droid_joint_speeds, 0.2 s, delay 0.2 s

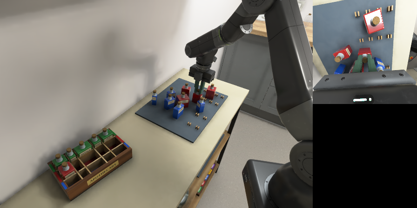R joints 54 51 75 0 54 65, 341 -496 81, 0 0 -100, -88 48 0, 14. Torso joints 470. Base. Camera 432 375 638, 10 -79 -61, -99 -16 4

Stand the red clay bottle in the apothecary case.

[-0.06, -0.29, -0.06, 0.00, 0.34, 0.06, 1.00, 0.000, 0.000, 0.000, 0.00]
